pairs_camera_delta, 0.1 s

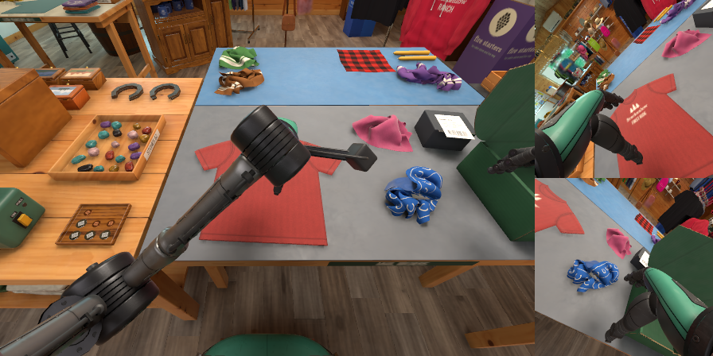R 461 26 411, 0 65 76, 0 -76 65, 96, tips 15 -12 123, 21 106 124, 4 106 125, -13 107 122, -28 104 102. L 26 -31 443, -3 46 89, -12 88 -46, 96, tips 15 12 123, 21 -106 124, 4 -106 125, -13 -107 122, -28 -104 102. Base. Head 0 43. Camera 497, 0 -65 -76

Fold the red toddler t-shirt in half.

R: position x=+0 y=+0 z=+0 | L: position x=-4 y=+8 z=+9 rotation rx=+3.5 ry=+2.1 rz=+4.1
